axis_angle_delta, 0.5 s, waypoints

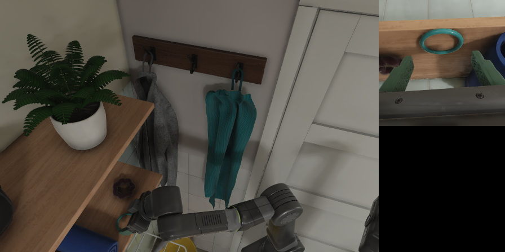R 265 577 1466, 41 46 -79, -75 66 -1, 83. Camera -175 576 2275, 64 -31 -70, -43 -90 0

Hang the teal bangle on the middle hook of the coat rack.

position: 1.0 1.4 -2.9; rotation: 0.37 0.93 0.00 0.5
